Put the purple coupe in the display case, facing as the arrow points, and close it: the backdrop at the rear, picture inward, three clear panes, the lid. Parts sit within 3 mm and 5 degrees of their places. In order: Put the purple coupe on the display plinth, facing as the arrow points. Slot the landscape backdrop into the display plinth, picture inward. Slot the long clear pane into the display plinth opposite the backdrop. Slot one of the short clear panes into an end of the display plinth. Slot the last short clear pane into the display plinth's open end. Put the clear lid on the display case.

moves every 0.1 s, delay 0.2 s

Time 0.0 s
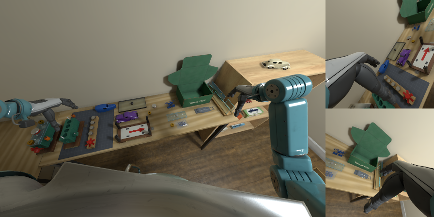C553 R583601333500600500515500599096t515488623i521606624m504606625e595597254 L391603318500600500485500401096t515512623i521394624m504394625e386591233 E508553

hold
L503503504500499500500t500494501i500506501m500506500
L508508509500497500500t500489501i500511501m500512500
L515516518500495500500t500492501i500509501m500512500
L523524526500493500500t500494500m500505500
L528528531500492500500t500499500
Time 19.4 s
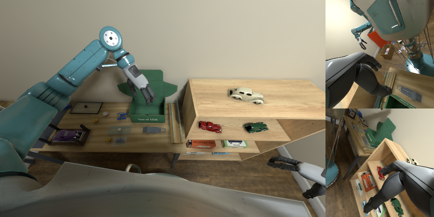C553 R613619259500600500448499586096t515488623i521606624m504606625e592591183 L476588332500600501420500560066t515494624i521413625m504413625e408564307 E508553

R500521500e501515498 L500521501e502526501
R500526500e500517498 L500526501e502528501
R500527500e500518498 L500527500e501529501
R500525500e500519499 L500525500e501528501
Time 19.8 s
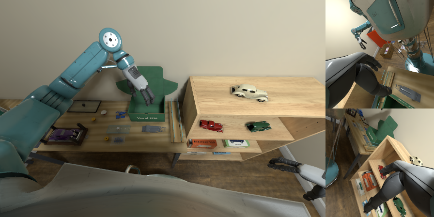C553 R613619258500600500448500586096t515488623i521606624m504606625e593587181 L476588331500600501420500560066t515494624i521413625m504413625e409566306 E508553

R500522500e500519500 L500522500e501526502
R500521500e500518500 L500521500e501524503
R500521500e500518500 L500521500e501524503
R500521500e500518500 L500521500e500524503
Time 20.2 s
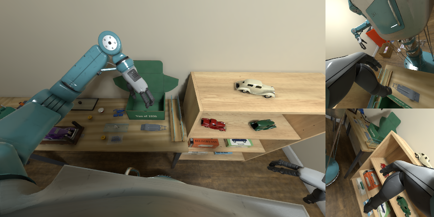C553 R613620256500600500448500586096t515488623i521606624m504606625e592586178 L475589329500600501420500560066t515494624i521413625m504413625e409568304 E508553

R500521500e500518500 L500521500499500500500e500525503
R500522500e499519501 L500522500e500525503
R500522500e499518501 L500522500e500525503
R500522500e499518501 L500522500e500525503
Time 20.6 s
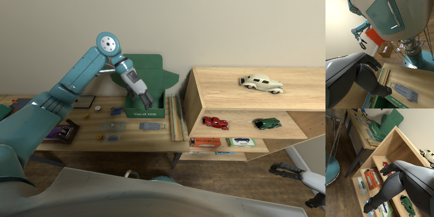C553 R612620253499600500448499586096t515488623i521606624m504606625e591584175 L475589326500600500420500560066t515494624i521413625m504413625e409569303 E508553

R500521500e499517501 L500521500e500524503
R500520500e499517501 L500520500e499523503
R500520500e499516500 L500520500e499523503
R500518500e499516500 L500518500e499523504
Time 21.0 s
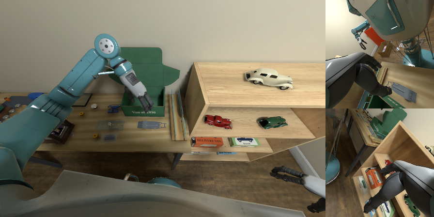C553 R612620250500600500448500586096t515488623i521606624m504606625e590583172 L475589323500600500420500560066t515494624i521413625m504413625e408571301 E508553

R500514500e500515500 L500514500501500500500e500521506
R500509500e500510500 L500508499e500515504
Re500503499 L500502499
hold
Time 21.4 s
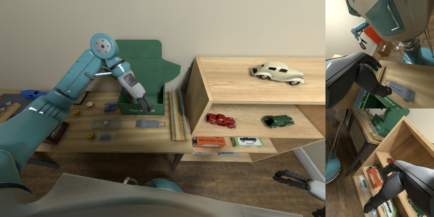C553 R611618247500600500448499586096t515488623i521606624m504606625e589580169 L474587320500600501420500560066t515494624i521413625m504413625e407571300 E508553

hold
R500501500
hold
E504500
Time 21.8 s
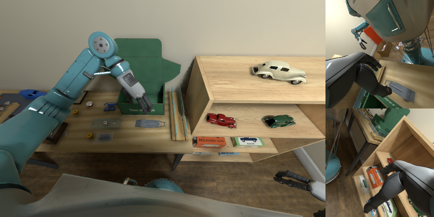C553 R611618247500600500448499586096t515488623i521606624m504606625e589581169 L474587319500600501420500560066t515494624i521413625m504413625e407572300 E508553

E524497
E554494
E581491
E591490
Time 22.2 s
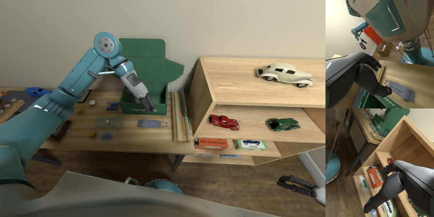C552 R612618240500600500453499588096t515488623i521606624m504606625e586581164 L479587321500600501424500565066t515494624i521413625m504413625e411573305 E511553

E579491
E550495
hold
hold
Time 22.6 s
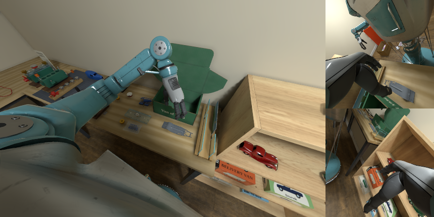C550 R607619199500600501488499599096t515488623i521606624m504606625e556581136 L512588321501600501452500588066t515494624i521413625m504413625e443573331 E532550

hold
hold
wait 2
L508502503500498500500t500497500i500503500m501503500e503495502
L518503506500496500500t500491500i500509500m501509500e507491504
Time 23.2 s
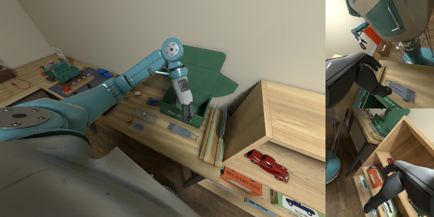C550 R605619193500600501493499600096t515488623i521606624m504606625e551582134 L516588320501600501456500590066t515494624i521413625m504413625e448573333 E535550

L530505509500492500500t500488500i500512500m500512500e518493503
L541507512500489500500t500489500i500512500m500512500e528497500
L546509513500488500500t500490500i500512500m500512500e533497498
L547509513500488500500t500490500i500512500m500512500
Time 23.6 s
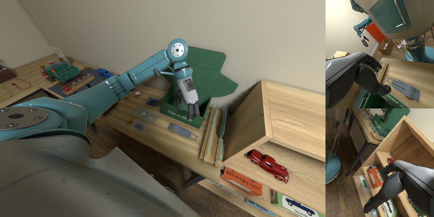C550 R605619193500600501493499600096t515488623i521606624m504606625e551582134 L523589322500600500451500587052t515487625i521420625m504420625e452571334 E535550

L548509512500487499500t500490500i500511500m500511500
L549509511500487499500t500490500i500506500m500505500
L549510508500486499500t500496500i500503500m500503500
L549510506501486499500
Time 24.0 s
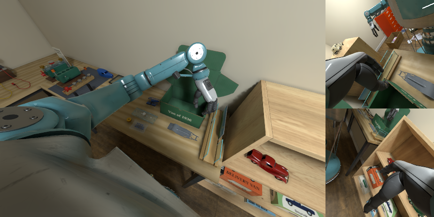C550 R605619193500600500493500600096t515488623i521606624m504606625e551582134 L543593328500600500436500577026t515475625i521434626m504434626e467569333 E535550

L549510503501485499500t500497499i500504499m500503499
L548511499500485499500t500498500i500501500m500501500
L542517498500487499500
L533523498501490499500
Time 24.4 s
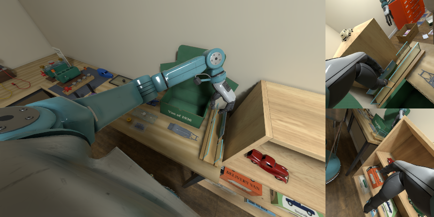C550 R605619193500600500493500600096t515488623i521606624m504606625e551582134 L564597330500600499422500562018t515470624i521438626m504437625e482566328 E535550

L519523499501493500500
L508518499
L503511499500499499500
L501506500
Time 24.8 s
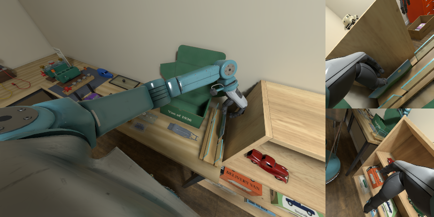C550 R605619193500600500493500600096t515488623i521606624m504606625e550582134 L578606329500600500413500549016t516469625i521438626m504438625e492566321 E535550

hold
hold
hold
hold
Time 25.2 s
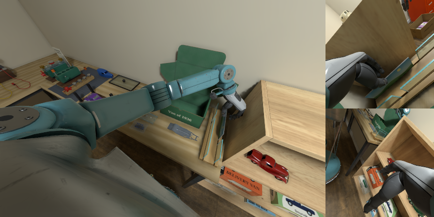C550 R605619193500600501493499600096t515488623i521606624m504606625e551582134 L579609329501600500413501549016t516469625i521438626m504438625e493567320 E535550

hold
L500508500
L501516501
L501519500
L500516500
L500509500
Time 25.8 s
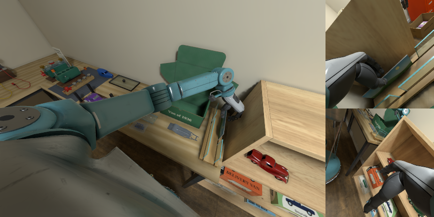C550 R605619193500600501493499600096t515488623i521606624m504606625e551582134 L579613330501600499413501549016t516469625i521438626m504438625e493568320 E535550

L500503500
hold
hold
Lt500493500i500507500m500506500
Lt500490499i500510498m500510498
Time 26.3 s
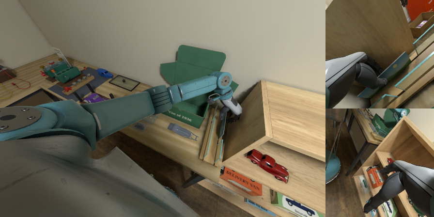C550 R605619193500600501493499600096t515488623i521606624m504606625e551582134 L579617329501600500413501549016t516469625i521438626m504438625e493569318 E535550

Li500509498
hold
Lt500496499i499504499
Lt500493499i499506499m500503499
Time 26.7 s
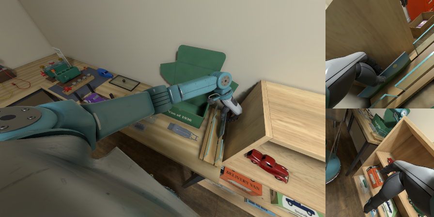C550 R605619193500600501493499600096t515488623i521606624m504606625e551582134 L579617329501600500413501549000t516462624i521446625m504446624e493569318 E535550

Lt501491497i499508498m500504498
Lt501488497i499509498m501505498
Lt501487495i499509496m501506497
Lt501485494i500508496
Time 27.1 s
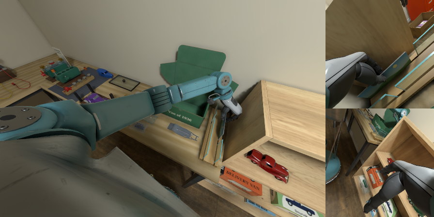C550 R605619193500600501493499600096t515488623i521606624m504606625e551582134 L579616329501600500413501549000t515461625i521447625m504447624e493569318 E535550

hold
hold
L500490500t499497499i500501499m499500500
L499480499t499496499i499502499
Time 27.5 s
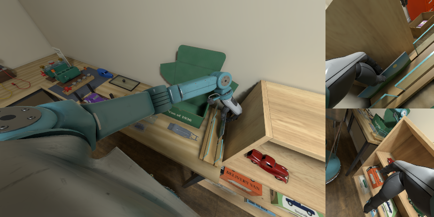C550 R605619193500600501493499600096t515488623i521606624m504606625e551582134 L579617329501600500413501549000t515461624i521447625m505448624e493569318 E535550

L491475496t499494498i499503498m498500499
L482477493t500491497m499502498
L477479491t500489496i499506497e474505515
L479480491t501487496i499507498m501504498
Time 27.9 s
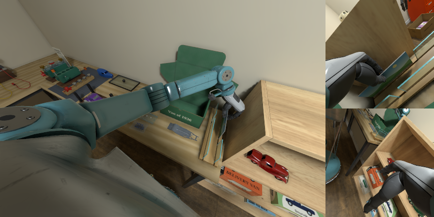C550 R605619193500600501493499600096t515488623i521606624m504606625e550582134 L577609328501600500413501549000t515461624i521447624m503446624e491569321 E535550

L484484493
L489490495
L495495498
hold
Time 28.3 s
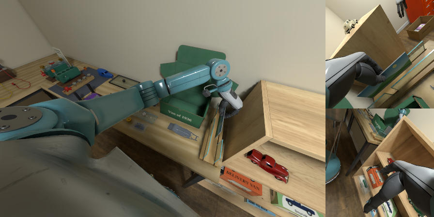C550 R605619193500600501493499600096t515488623i521606624m504606625e551582134 L569601325501600500413501549000t515460624i520446625m503446624e482570326 E535550

L500499500
hold
L500498500
L500490500
L498479499500499500500
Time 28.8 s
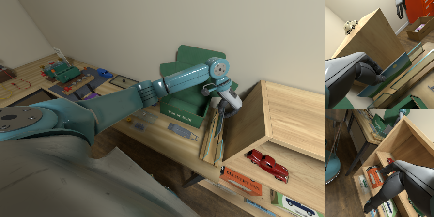C550 R605619193500600501493499600096t515488623i521606624m504606625e551582134 L568600325501600500413501549000t515460624i520446625m503446624e481570327 E535550

L491465499500497500500
L481458501500494500500
L468466504500488500500
L458480507500483500500
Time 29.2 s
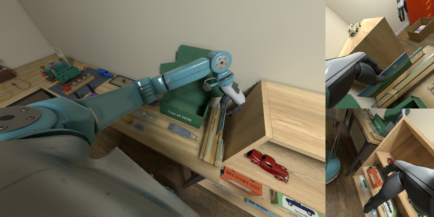C550 R605619193500600501493499600096t515488623i521606624m504606625e550582134 L566591324501600500412501547000t515460624i520446625m503446624e480567328 E535550

L453492509500482500500
L452499509499482501500
L452502509499481501500
L451501509500481500500
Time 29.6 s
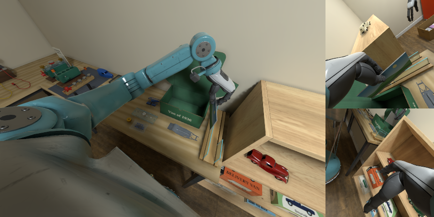C550 R605619193500600501493499600096t515488623i521606624m504606625e551582134 L550581327502600500404501527000t515460624i520446625m503446624e464568334 E535550

L451501510500481500500
L450501511499481501500
L449502512500481501500
L448502512500482501500
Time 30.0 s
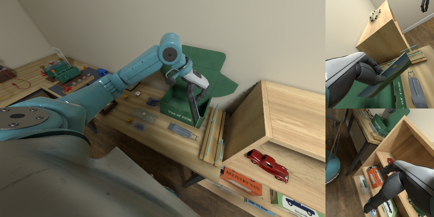C550 R605619193500600501493499600096t515488623i521606624m504606625e551582134 L529582332502600501400502498000t515460624i520446625m503446624e442570334 E535550

L448501512500482501500
L447501513500481500500e438473479
L447502514500482500500
L447502514499483501500
